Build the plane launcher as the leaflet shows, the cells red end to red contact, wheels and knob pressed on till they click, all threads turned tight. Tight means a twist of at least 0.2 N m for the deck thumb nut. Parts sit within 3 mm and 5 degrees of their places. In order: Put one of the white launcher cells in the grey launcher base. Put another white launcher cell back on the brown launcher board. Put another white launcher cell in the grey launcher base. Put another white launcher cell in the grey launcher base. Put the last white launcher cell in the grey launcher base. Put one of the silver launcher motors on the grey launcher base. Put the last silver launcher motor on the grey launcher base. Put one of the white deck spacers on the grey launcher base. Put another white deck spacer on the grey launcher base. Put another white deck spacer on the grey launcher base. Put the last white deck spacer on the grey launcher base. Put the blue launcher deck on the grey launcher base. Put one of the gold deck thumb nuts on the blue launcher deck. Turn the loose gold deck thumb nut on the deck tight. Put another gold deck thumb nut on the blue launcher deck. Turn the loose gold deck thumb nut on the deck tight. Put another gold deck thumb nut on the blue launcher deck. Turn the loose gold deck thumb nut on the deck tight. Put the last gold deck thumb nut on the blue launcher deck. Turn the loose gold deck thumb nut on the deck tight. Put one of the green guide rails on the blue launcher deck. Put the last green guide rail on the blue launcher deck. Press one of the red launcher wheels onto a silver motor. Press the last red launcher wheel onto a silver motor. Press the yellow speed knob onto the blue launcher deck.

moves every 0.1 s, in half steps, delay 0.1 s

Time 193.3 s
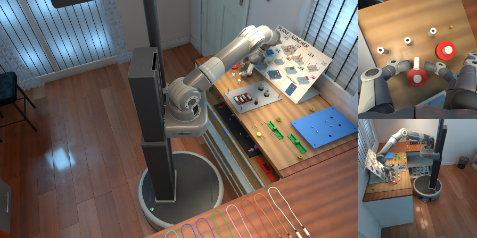C549 R587778588453588506505495600031t500472657i530622660m500526660r470623659e570672511

R500522500
R501526502
R501522502
R500516500
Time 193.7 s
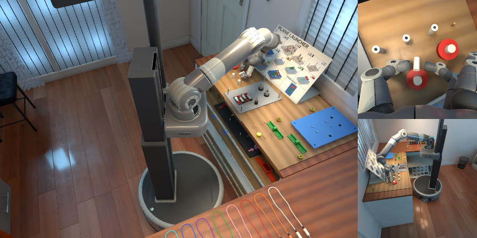C549 R588783588452588507506495600031t500472657i530622660m500526660r470623659e571675512

R499510498
R500504500
hold
hold
hold
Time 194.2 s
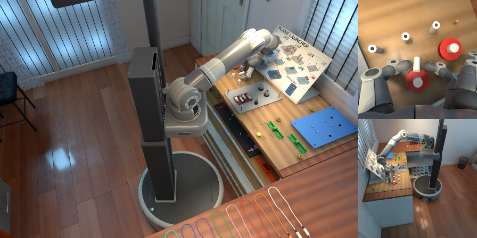C549 R588785588452588507506495600031t500472657i530622660m500526660r470623659e571676512

Rt500505500i500503497m500495500r500502498
hold
hold
Rt500503500m500495500
Rt500503500m500495500
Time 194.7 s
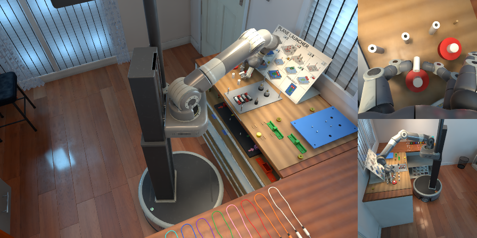C549 R588785588452588507506495600022t500476657i530621660m500521660r470622659e571676512

hold
Rt500503500m500495500
Rt500504500m500495500
hold
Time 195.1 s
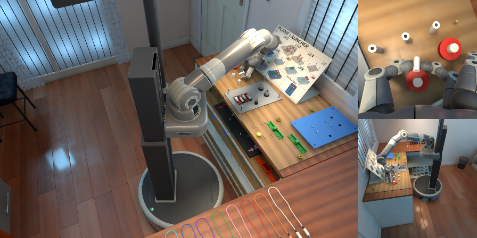C549 R588785588452588507506495600014t500478658i530621660m500516660r470622660e571676512

Rt500499500m500499500
Rt500501499i500502498m500497498r500501499
Rt500503498i500499501m500494497r500498502
Rt500504497i500494504m500493496r500493505
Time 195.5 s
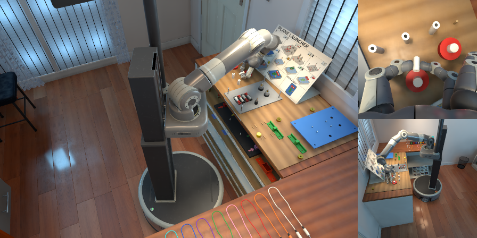C549 R588785588452588507506495600012t500479658i530620661m500514660r470621660e571676512

Ri500493506r500491507
Rt500505498i500492506m500493497r500490507
Ri500492505r500492506
Ri500492505r500493505
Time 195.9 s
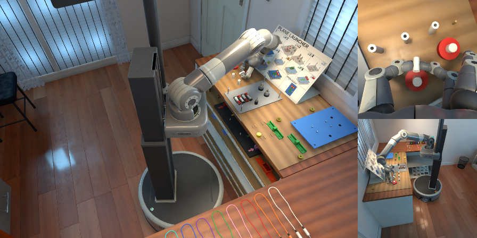C549 R588784589453588509506494600010t500480657i530613667m500513659r470615665e571676512

Ri500494504
R496498495i500492504
R496484495
R492468491497502497500
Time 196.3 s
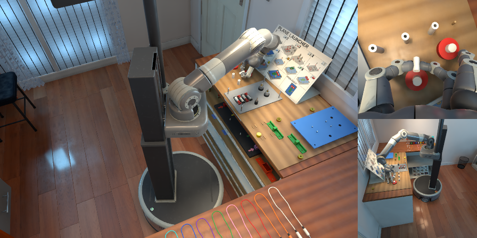C549 R588783588453588509506493600010t500480657i530603673m500514660r470610669e571675511

R483456480497504490500i500495502m500492496
R474452467496504480500i500495502r500502499
R467460455494506471500e456390461
R463464447493508467500e451392455
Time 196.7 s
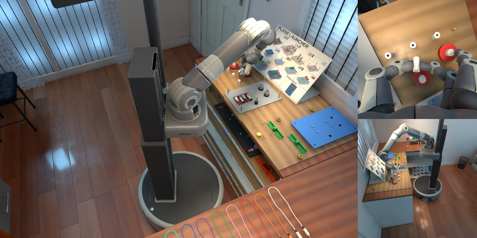C549 R584774583464593508509495599010t500480657i530597675m500513660r470605672e567661507

R458466441493510464500e443398454
R451468437490510458500e430400458
R444470432491510455500e416408469
R446474433489510457500e399416489
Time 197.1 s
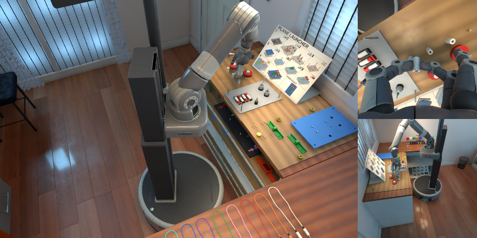C549 R575767569494600505515496599010t500480657i530595676m500513660r470607671e554637497

R450478435488510458500e389432508
R451480437486510459500
R451482437486510459500
R454486437486510459500e419476516
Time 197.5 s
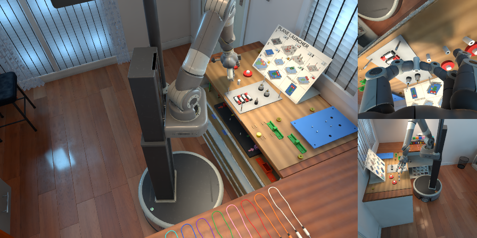C549 R564762555526597496522498598010t500480657i530595676m500513660r470607671e530621496

R464492446486510465500
R480502462489508475500
R493508480493504485500
R502508490
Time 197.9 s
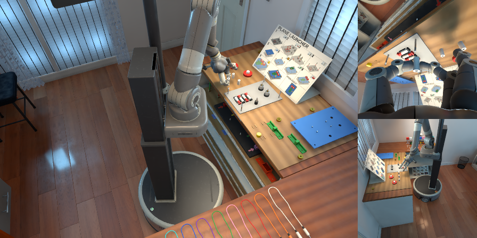C549 R558761544546588488527499596010t500480657i530595676m500513660r470607671e517617499

R506506495
R507506496
hold
R503502500
